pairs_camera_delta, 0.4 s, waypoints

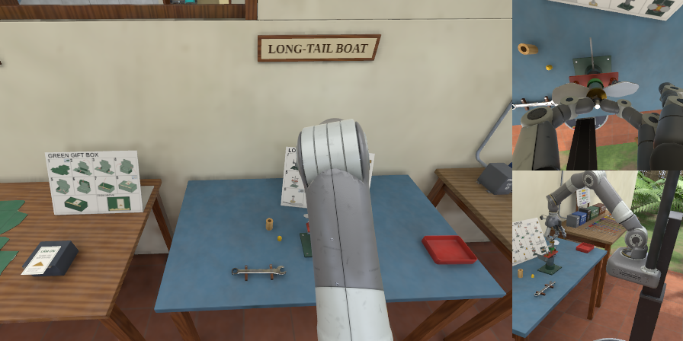R 276 148 928, 7 78 62, 99 0 -11, 10, tips 0 -19 158, 30 109 169, 0 15 160, -30 109 169. Base. Camera 927, 0 -78 -63

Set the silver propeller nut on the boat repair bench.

position x=-1 y=+0 z=+2 rotation rx=+0.0 ry=-38.6 rz=-31.2 grip=-10 thumb thumb_x=+0 thumb_y=+3 thumb_z=-1 index index_x=+0 index_y=-2 index_z=+1 middle middle_x=+0 middle_y=-5 middle_z=-2 ring ring_x=+0 ring_y=-1 ring_z=+0 | base forward=+0 left=+0 turn_left=+0.0
